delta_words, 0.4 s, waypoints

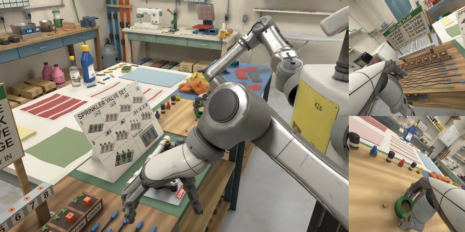R 155 699 1389, 0 100 0, -55 0 84, 58, tips 13 14 134, 25 88 135, 7 88 135, -11 44 71. L -14 388 383, 0 100 0, 100 0 4, 104, tips 9 10 133, 25 -112 135, 7 -113 135, -11 -113 131. Base. Camera 1567, 0 46 89, 100 -1 0

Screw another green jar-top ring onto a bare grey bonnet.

R right 0 close 20t501502500i500494500m500496500r500500499 L right 0 tipaway 0
